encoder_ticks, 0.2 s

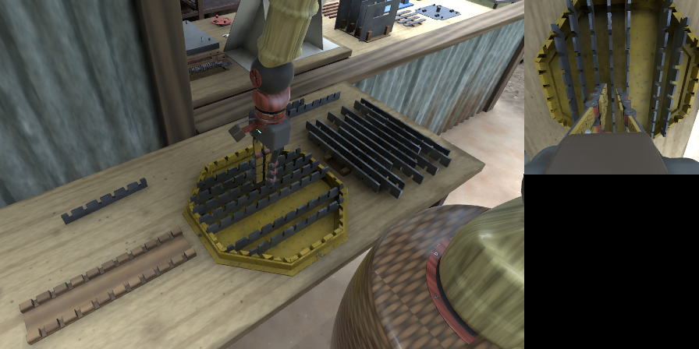R joints -5 30 28 104 0 17 90, 524 45 70, 0 0 -100, -100 -9 0, 18. Torso joints 385. Base. Camera 13 376 662, 61 -38 -69, -50 -86 3
1989,2391,2365,3236,2043,2241,3077,18,385,0,0,2048

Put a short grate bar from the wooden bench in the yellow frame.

2019,2383,2336,3212,2045,2304,3044,18,385,0,0,2048
